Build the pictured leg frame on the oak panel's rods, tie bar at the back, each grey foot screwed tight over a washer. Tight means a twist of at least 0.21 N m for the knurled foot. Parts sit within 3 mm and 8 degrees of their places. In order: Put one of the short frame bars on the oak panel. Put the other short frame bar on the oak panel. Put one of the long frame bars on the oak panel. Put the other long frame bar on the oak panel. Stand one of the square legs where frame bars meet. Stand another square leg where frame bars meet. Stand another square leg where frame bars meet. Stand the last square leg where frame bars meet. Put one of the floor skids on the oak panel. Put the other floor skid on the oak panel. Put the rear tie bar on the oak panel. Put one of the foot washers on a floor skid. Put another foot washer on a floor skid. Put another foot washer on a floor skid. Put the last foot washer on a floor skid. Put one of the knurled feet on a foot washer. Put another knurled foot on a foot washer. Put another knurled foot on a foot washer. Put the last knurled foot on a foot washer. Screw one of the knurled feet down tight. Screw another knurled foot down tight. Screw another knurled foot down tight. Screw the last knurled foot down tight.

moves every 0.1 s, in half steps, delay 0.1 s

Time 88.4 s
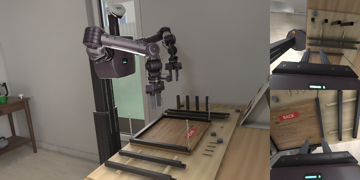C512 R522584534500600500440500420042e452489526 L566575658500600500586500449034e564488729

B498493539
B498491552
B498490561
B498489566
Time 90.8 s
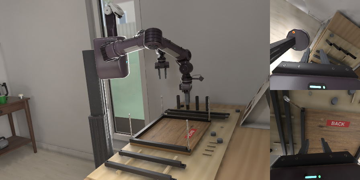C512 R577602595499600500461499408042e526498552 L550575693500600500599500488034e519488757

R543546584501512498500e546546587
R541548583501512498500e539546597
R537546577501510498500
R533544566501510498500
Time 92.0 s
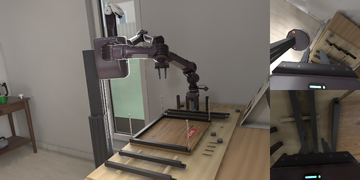C512 R592623624500600500448500414042e536518587 L550575693500600500599500488034e519488757

hold
hold
R497498497
R496498494
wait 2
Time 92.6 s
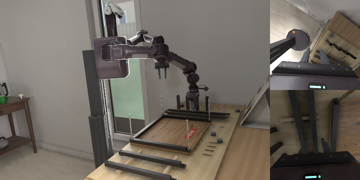C512 R592623623500600500448500414042e536518587 L550575693500600500599500488034e519488757

hold
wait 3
R496508498
R496518500
R496524500
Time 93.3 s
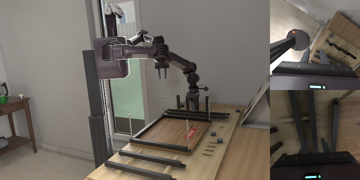C512 R592624623500600500448500414042e536519588 L550575693500600500599500488034e519488757

R496524498
R496526498501500498500
R496526498
R496520498
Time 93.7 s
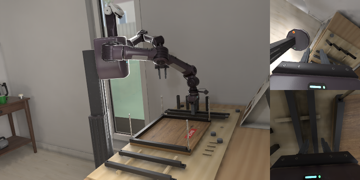C512 R592630624500600500448500414042e535523590 L550575693500600500599500488034e519488757

R496512498
R496506498
hold
hold
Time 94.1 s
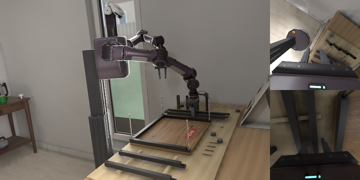C512 R592633624500600500448500414042e535525591 L550575693500600500599500488034e519488757

R496498498500500500460
R496498498500500500460
R495498497500500500460
hold
hold
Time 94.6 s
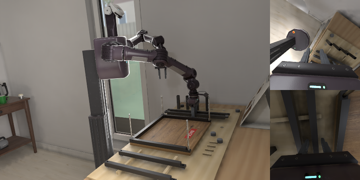C512 R592633624500600500448500414041e535525591 L550575693500600500599500488034e519488757

R496496498500500500467
hold
hold
hold
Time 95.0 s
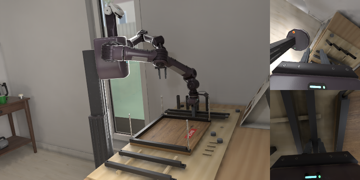C512 R592633624500600500448500414020e535525591 L550575693500600500599500488034e519488757

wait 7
R496480498
R496462498
R495444497
R495430497
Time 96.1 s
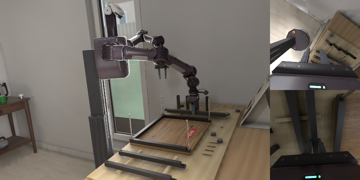C512 R592626624500600500448500414020e536520588 L550575693500600500599500488034e519488757

R496412498
R495400496
R495394496500500500500
R496396494500498500500
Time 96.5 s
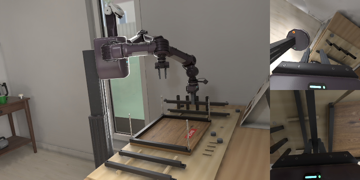C512 R592606623501600500448500414020e536507581 L550575693500600500599500488034e519488757

R493406481500490500500e493440481
R491420467500482500500
R489436453500474500500
R488452440500468500500
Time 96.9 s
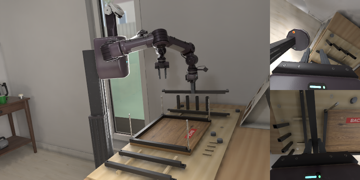C512 R591588617501600500460500408020e533495573 L550575693500600500599500488034e519488757

R487474428500462500500
R486490421500456500500
R484498420500454500500
R484500420500456500500
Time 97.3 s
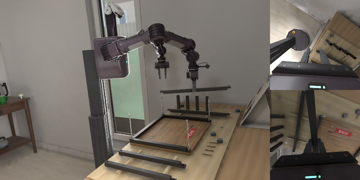C512 R588585601501600500493500400020e528490561 L550575693500600500599500488034e519488757

R487498419500458500500
R485498418499456502500
R484498420500456500500
R484500420500456500500e476502460
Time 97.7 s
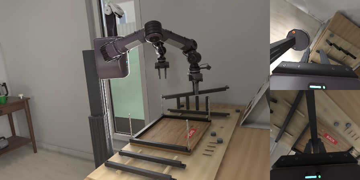C512 R585586583500600500527500404020e522487551 L550575693500600500599500488034e519488757

R486500421500456500500e477514459
R487500419500456500500e477512463
R485500418500454500500e477514465
R485498423500454500500e478512470
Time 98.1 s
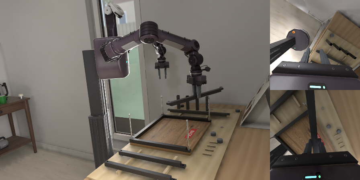C512 R583586565500600501559500419020e516489541 L550575693500600500599500488034e519488757

R485502427500458500500e482510476
R487504432498462499500e484516477
R488510444498468499500
R490512456500476500500
